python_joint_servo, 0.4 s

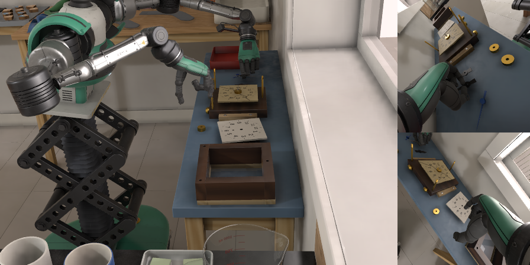R joints 101 90 -82 136 83 -63 25, 420 -242 993, 1 0 -100, 91 41 1, 47, tips 15 4 123, 15 89 124, 7 44 74, -10 40 66, -21 39 59. L joints 96 49 -99 73 128 -67 -78, 558 210 862, 1 0 -100, 2 100 0, 0, tips 17 -35 106, 19 -53 107, 6 -44 68, -10 -41 61, -22 -40 55. Torso joints 218. Base. Camera 555 -1508 1552, -9 88 -47, 100 7 -7
right.servo_j([1.771, 1.569, -1.423, 2.367, 1.447, -1.105, 0.431])
right.gripper.move(0.047)
right.move_thumb(0.015, 0.004, 0.123)
right.move_index(0.015, 0.089, 0.124)
right.move_middle(0.007, 0.044, 0.074)
right.move_ring(-0.010, 0.040, 0.066)
right.move_little(-0.021, 0.039, 0.059)
left.servo_j([1.676, 0.848, -1.724, 1.274, 2.241, -1.168, -1.362])
left.gripper.move(0.000)
left.move_thumb(0.017, -0.035, 0.106)
left.move_index(0.019, -0.053, 0.107)
left.move_middle(0.006, -0.044, 0.068)
left.move_ring(-0.010, -0.041, 0.061)
left.move_little(-0.022, -0.040, 0.055)
torso.move(0.218)
base.move(0.000, 0.000, 0.000)

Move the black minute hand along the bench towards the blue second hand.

right.move_middle(0.007, 0.044, 0.073)
right.move_ring(-0.010, 0.041, 0.065)
left.servo_j([1.642, 0.845, -1.720, 1.254, 2.237, -1.157, -1.391])
left.move_thumb(0.018, -0.037, 0.105)
left.move_index(0.019, -0.052, 0.107)
left.move_middle(0.006, -0.044, 0.069)
left.move_little(-0.021, -0.040, 0.055)
